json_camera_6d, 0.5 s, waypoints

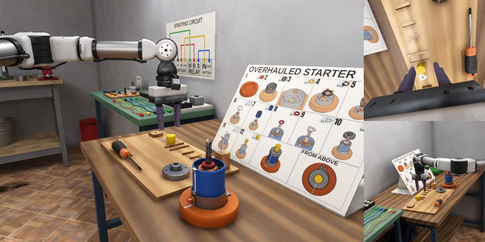R -40 10 788, 2 97 24, -85 15 -51, 46. Camera 298, -2 -97 -25
{"arm": {"position": [-0.040, 0.010, 0.788], "rotation": [0.528, 0.193, -0.827, -0.849, 0.147, -0.507], "gripper": 0.046}}

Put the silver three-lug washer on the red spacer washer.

{"arm": {"position": [-0.060, 0.032, 0.871], "rotation": [0.385, 0.223, -0.895, -0.923, 0.114, -0.368], "gripper": 0.046}}
